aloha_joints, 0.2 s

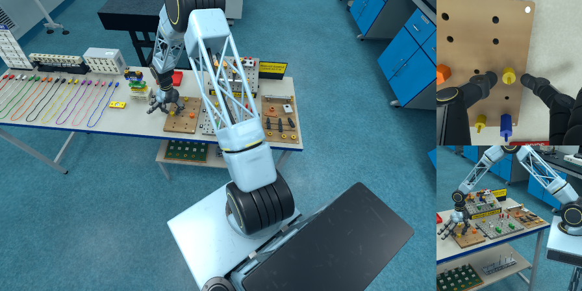R joints 12 49 12 97 -13 34 -44, 768 -27 47, 3 4 -100, 63 77 5, 37, tips 0 -31 175, 30 121 160, 0 29 178, -30 125 157. Torso joints 624. Camera -2 165 875, 44 -29 -85, -55 -83 0
[0.207, 0.857, 0.215, 1.691, -0.225, 0.586, -0.765, 0.24, 0.000, -0.031, 0.175, 0.030, 0.121, 0.160, 0.000, 0.029, 0.178, -0.030, 0.125, 0.157, 0.624]

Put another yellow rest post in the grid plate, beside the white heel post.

[0.212, 0.867, 0.216, 1.692, -0.222, 0.570, -0.763, 0.19, 0.000, -0.027, 0.175, 0.030, 0.125, 0.157, 0.000, 0.025, 0.178, -0.030, 0.124, 0.157, 0.624]
